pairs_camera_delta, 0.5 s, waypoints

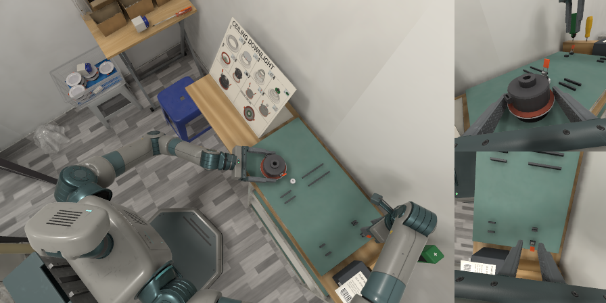R 483 255 930, 5 33 94, 84 -53 14, 36. L 183 62 1121, 96 12 24, -3 94 -33, 104. Base. Camera 1141, -6 -33 -94

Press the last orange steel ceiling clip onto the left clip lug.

R: position x=+33 y=+36 z=+36 rotation rx=-0.7 ry=+0.6 rz=+0.0 | L: position x=+0 y=-1 z=-1 rotation rx=+0.0 ry=+0.1 rz=-0.1 grip=-3 | base forward=+0 left=+0 turn_left=+0.0
